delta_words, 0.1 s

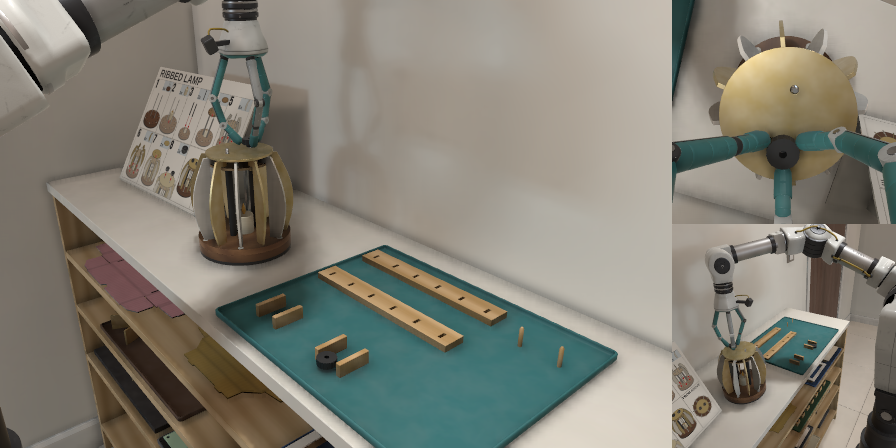R -159 272 1044, 0 100 0, -48 0 88, 25, tips 0 -20 200, 15 9 199, -17 9 200. Base. Camera 478, 0 39 92, 100 1 0

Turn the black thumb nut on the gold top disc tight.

R right 1 ccw 23 open 4t500498500i502501500m498502500 B500500500
